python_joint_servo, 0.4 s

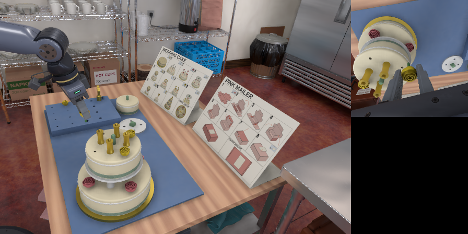R joints 20 17 82 9 68 -31, 516 -115 1064, 26 4 -96, -15 99 0, 28. Torso joints 450. Base. Camera 410 -829 1502, 44 72 -53, 88 -47 9
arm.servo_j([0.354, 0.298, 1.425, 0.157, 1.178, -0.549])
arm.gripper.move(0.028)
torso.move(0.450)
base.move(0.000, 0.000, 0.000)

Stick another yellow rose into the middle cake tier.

arm.servo_j([0.525, 0.390, 1.311, 0.182, 1.212, -0.667])
arm.gripper.move(0.000)
